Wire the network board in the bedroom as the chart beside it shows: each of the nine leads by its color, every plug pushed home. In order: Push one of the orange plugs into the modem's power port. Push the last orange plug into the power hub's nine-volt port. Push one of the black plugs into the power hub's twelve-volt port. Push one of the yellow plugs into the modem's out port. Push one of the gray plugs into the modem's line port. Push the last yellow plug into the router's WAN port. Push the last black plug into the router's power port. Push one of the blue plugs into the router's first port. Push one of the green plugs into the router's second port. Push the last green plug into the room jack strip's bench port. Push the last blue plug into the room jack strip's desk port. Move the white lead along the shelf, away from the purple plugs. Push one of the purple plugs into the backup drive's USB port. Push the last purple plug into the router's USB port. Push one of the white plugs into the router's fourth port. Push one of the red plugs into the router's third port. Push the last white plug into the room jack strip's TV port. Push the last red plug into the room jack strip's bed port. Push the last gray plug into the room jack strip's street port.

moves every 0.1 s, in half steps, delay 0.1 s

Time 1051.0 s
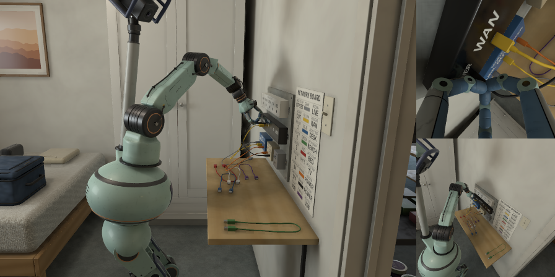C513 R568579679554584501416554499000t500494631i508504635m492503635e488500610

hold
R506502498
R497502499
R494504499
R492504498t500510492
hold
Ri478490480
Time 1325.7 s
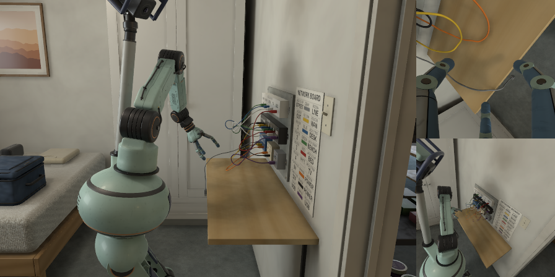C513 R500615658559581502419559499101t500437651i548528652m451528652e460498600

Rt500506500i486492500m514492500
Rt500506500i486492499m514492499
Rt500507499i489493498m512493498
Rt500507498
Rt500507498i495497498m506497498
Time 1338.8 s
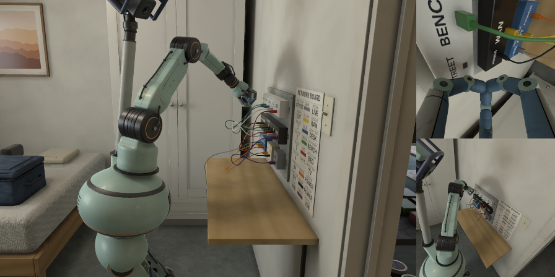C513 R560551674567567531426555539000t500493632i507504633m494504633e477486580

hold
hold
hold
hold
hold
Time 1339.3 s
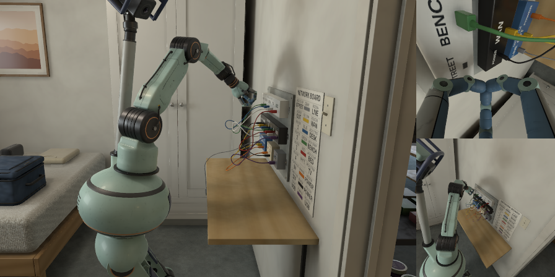C513 R560551674567567531426555539000t500493632i507504633m494504633e477486580

hold
hold
hold
hold
hold
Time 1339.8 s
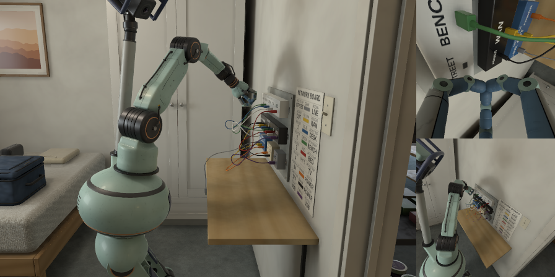C513 R560551674567567531426555539000t500493632i507504633m494504633e477486580

hold
hold
hold
hold
hold
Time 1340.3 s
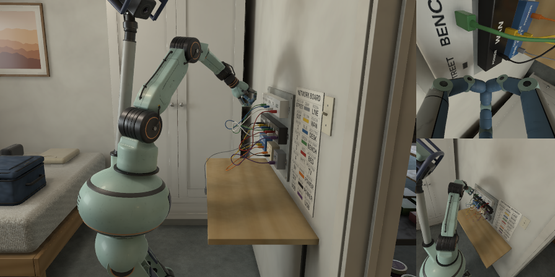C513 R560551674567567531426555539000t500493632i507504633m494504633e477486580

hold
hold
hold
hold
hold
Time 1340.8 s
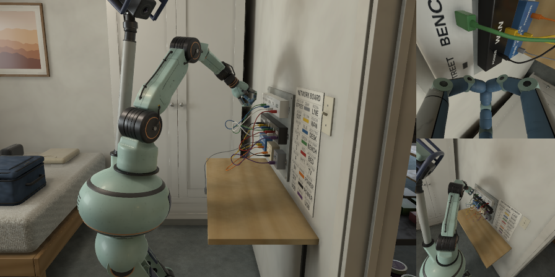C513 R560551674567567531426555539000t500493632i507504633m494504633e477486580

hold
hold
hold
Rt500503499
hold
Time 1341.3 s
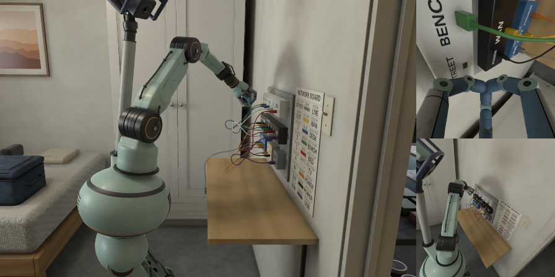C513 R560551674567567531426555539000t500493632i507504633m494504633e477486580

R496500501t500502499
R478498500t500498499i499501498m500500498
R454498499501502502500t500490500i506505499m493504499
R431512500509506513500t500486502i511507500m489507500
R419532501516510528500t500488501m489506501
R422550501521514539500i507504501
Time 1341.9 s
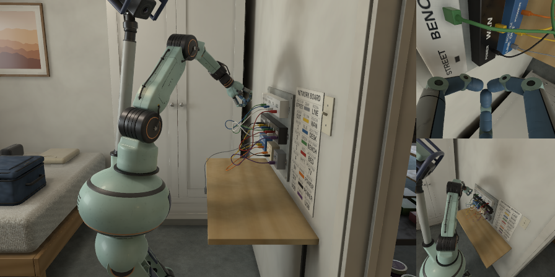C513 R551551674565569532425551542012t500485633i511507632m489507632e474483579

R431560500524518544500m496502500
R434568498525520548500i502501500
R436568497525522548500
R435572495526524547500
R436574494526526543500
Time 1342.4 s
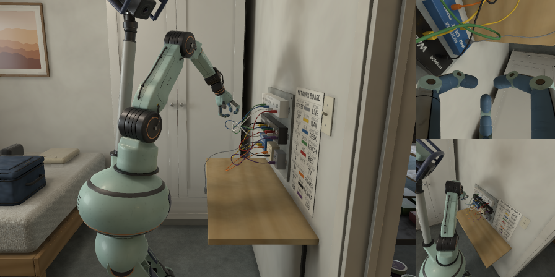C513 R531568674541582539423509563028t500478633i519511633m481511633e472480577

R436580490528528542500
R436586487528528539500
R435588485529526533500
R432590485530526531500
R430590484530526531500
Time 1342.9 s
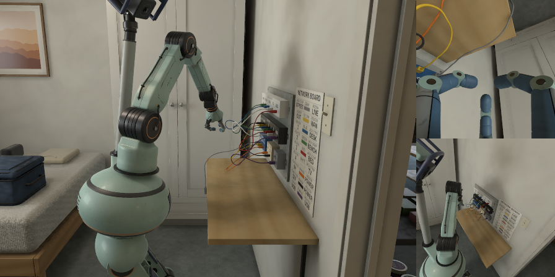C513 R513590671523582553445466576028t500478633i519511633m481511633e473481577

R425588485527528530500
R422586484524530532500
R427580484523532531500
R425580485521538532500
R422580484517544529500
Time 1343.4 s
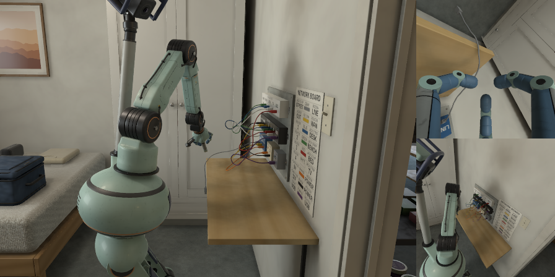C513 R493613667519573566481437575028t500478633i519511633m481511633e473489587

R421580483515548523500
R427580481512546518500
R452588486508532512500
R478600493503518505500
R496608498
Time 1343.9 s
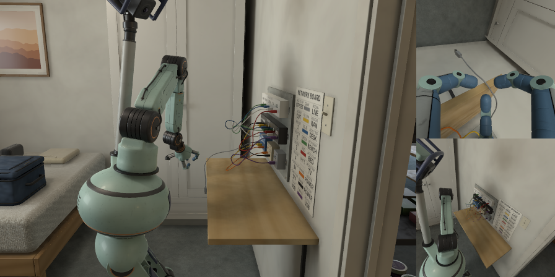C513 R475635663531569565523428565028t500478633i519511633m481511633e463506606

R506608501
R519600504
R530590506
R529570505
R521546503
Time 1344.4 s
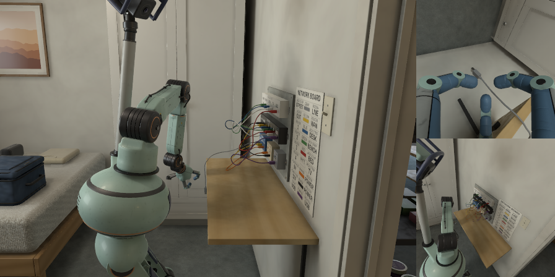C513 R478663663533569565525428564028t500478633i519511633m481511633e466533616

R511522502
hold
hold
R499500498
R503500501
R524504508501498497500
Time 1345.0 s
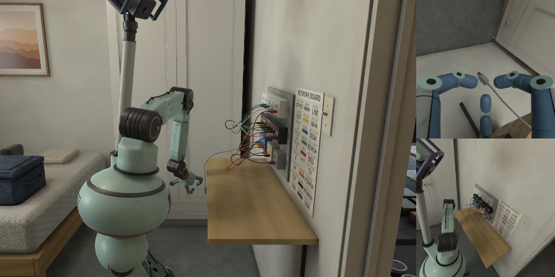C513 R481669664532569565525428564028t500478633i519511633m481511633e469539616

R547508517499498496500
R558512519499496496500
R554512520499496496500
R537510519
R519508518
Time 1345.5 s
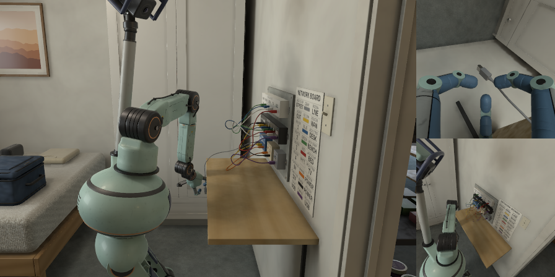C513 R492671668533568565521427565028t500478633i519511633m481511633e476542614

R510510519
R509510521
R508510519
R508508519
hold
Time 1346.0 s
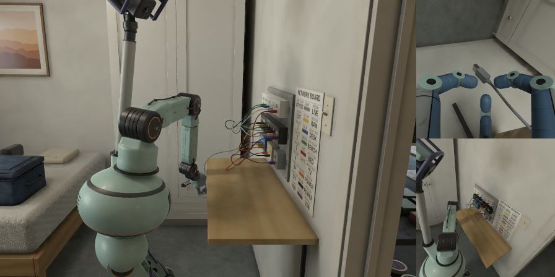C513 R496674673533568565521427565028t500478633i519511633m481511633e477546614

R501502502
R500500500
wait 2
R501502504
R503502508
R504502509
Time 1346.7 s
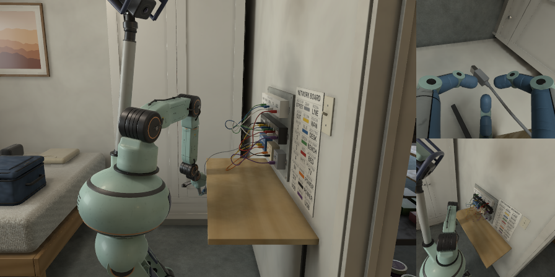C513 R497675675533568565521427565028t500478633i519511633m481511633e477547614

R504502509
R502502506
hold
hold
Ri495497502m505497502
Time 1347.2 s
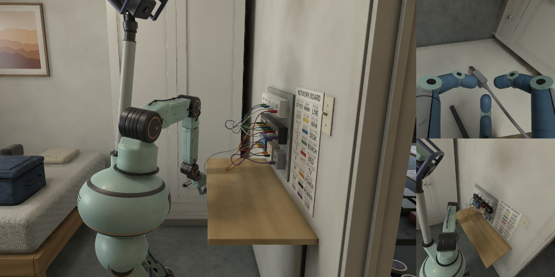C513 R497675677533568565521427565028t500478633i519511633m481511633e477548614

hold
Ri495497502m505497502
Ri495496501m505497501
Ri495496501m505496501
Ri495497501m505496501
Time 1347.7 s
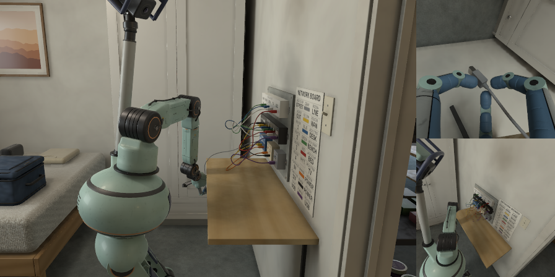C513 R497675677533568565521427565020t500478633i514508635m486508635e477548614

Ri494497501m505497501
Ri494497501m506497501
Ri494497501m506497501
hold
Ri494498500m507499500
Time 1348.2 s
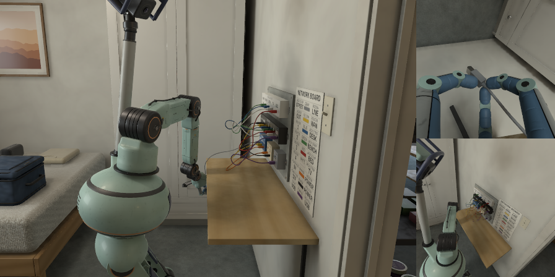C513 R497675677533568565521427565011t500478633i509504639m491504639e477548614

Ri493499500m508500500
Ri492500500m508501500
Ri491501500m509502500
Ri490500497m511501497
hold
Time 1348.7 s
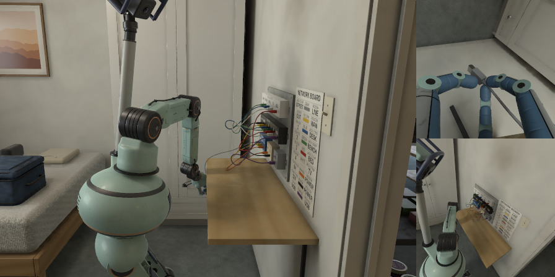C513 R497675677533568565521427565012t500478633i508505644m492505644e477548614

Rt500500503
Rt500505506
hold
Rt500505505
Rt500506503
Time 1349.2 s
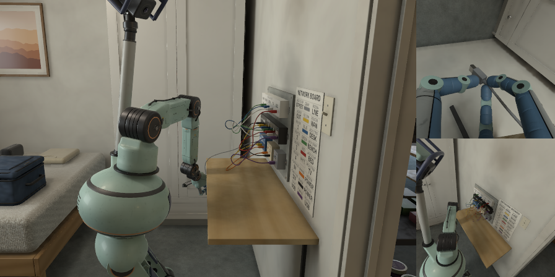C513 R497675677533568565521427565009t500482638i508506645m492506644e477548614

Rt500506503
Rt500506502
hold
hold
Rt500501504
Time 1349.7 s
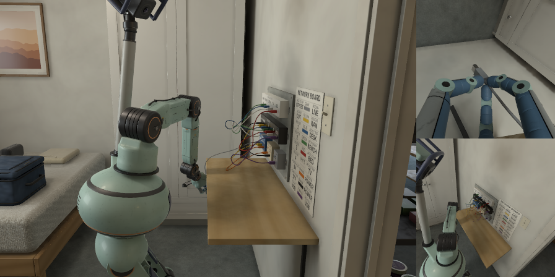C513 R497675677533568565521427565005t500488643i508507645m492506644e477548614

Rt500505502
Rt500506502
Rt500505501
Rt500496502i490492488m510493488
Rt500476500i486489483m513489483
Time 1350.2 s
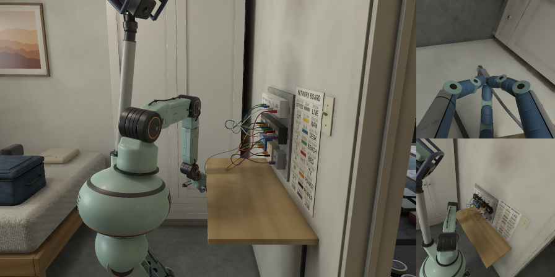C513 R497675677533568565521427565004t500492647i508507645m493507645e477548614

Rt500471498
hold
Ri488498491
Rt500497499i488499492
Rt500501499i487499491m514499491
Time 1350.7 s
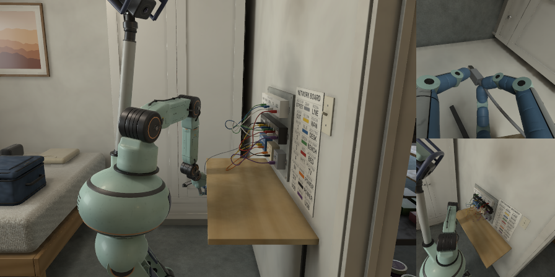C513 R497675677533568565521427565019t500463646i507498636m492498636e477548614

Rt500502499i486498490m514498490
Rt500503500i485498490m515498490
Rt500503499i485497489m516497489
Rt500505496i484497489m516497489
Rt500501496i487499492m513499492
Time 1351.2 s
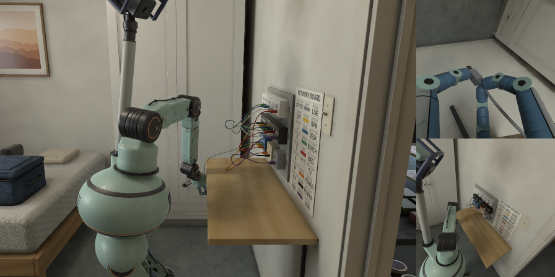C513 R497675677533568565521427565017t500466645i507497635m493497635e477548614

Ri489500494m512500493
Rt500508503
Rt500506505
Rt500509503
Rt500513500i488499493
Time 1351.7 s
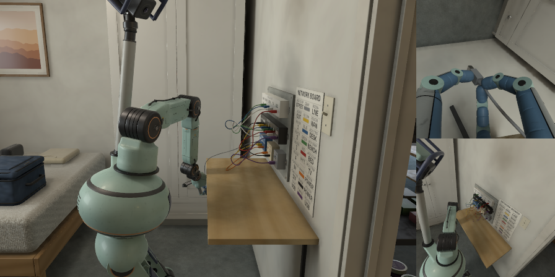C513 R497675677533568565521427565012t500472645i507498635m493498636e477548614

Rt500515497
Rt500512497
Rt500507497i488497492m513497491
hold
hold
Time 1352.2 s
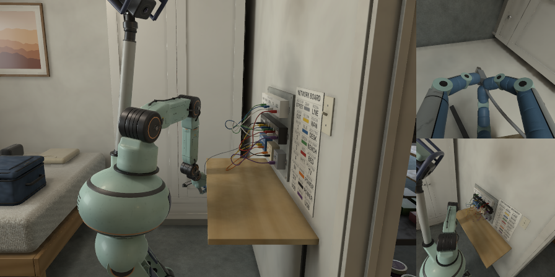C513 R497675677533568565521427565006t500482646i507500636m493500637e477548614

R497500499
R482492502
R464484504
R446472502
R435462500
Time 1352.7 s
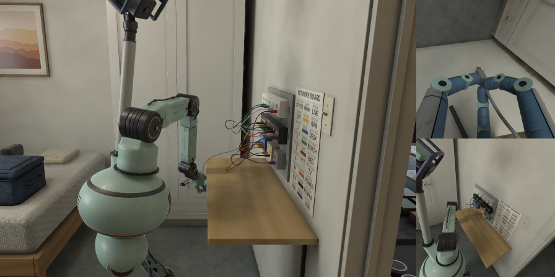C513 R493673677533568565521427565006t500481645i507500636m493499637e474546615

R436448497
R442440493
R463430491
R481422489
R491418489
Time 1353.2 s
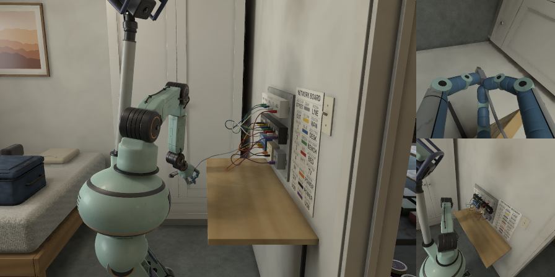C513 R479659676533568565521427565006t500481645i507500636m493499636e464531616

R496420491
R502418492
R504418492
R510418493
R513424494
